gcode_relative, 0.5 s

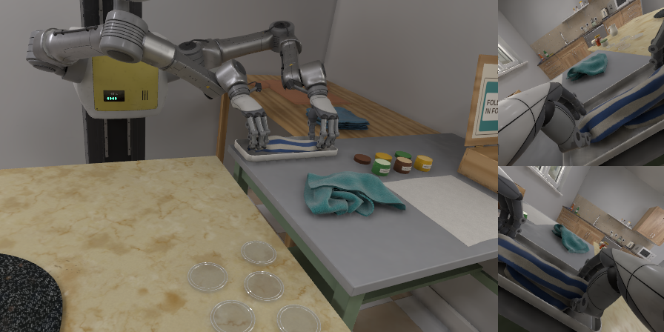R 563 277 829, 31 6 -95, 95 -8 30, 34, tips 14 26 134, 25 76 136, 7 76 135, -11 76 132. L 592 479 827, 15 -10 -98, -98 9 -16, 34, tips 14 -26 134, 25 -76 135, 6 -76 135, -11 -76 131. Base. Camera 1417 -285 1245, -76 48 -44, 48 87 13

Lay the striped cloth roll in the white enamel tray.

T1 G91 G1 X0.0 Y-0.8 Z8.9 A0.7 B5.3 C0.0 S34.3
T2 G91 G1 X0.1 Y0.7 Z8.0 A0.1 B3.0 C0.0 S34.0
